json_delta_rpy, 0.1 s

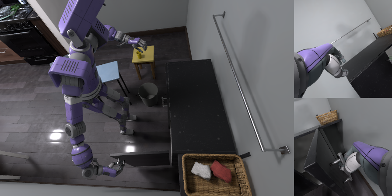R 199 -541 699, 46 61 -65, 79 -61 0, 0, tips 15 36 123, 21 45 124, 4 50 124, -13 49 122. L 358 282 989, 57 -22 -79, -74 26 -62, 28, tips 15 -25 124, 21 -68 125, 4 -68 125, -13 -69 122. Base. Camera 544 -644 1750, -15 52 -84, 99 4 -15

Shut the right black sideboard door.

{"right": {"position": {"x": 0.1, "y": 10.2, "z": -0.1}, "rotation": {"roll": -0.2, "pitch": -0.3, "yaw": -0.7}}, "base": {"forward": -0.4, "left": 0.1, "turn_left": 0.0}}
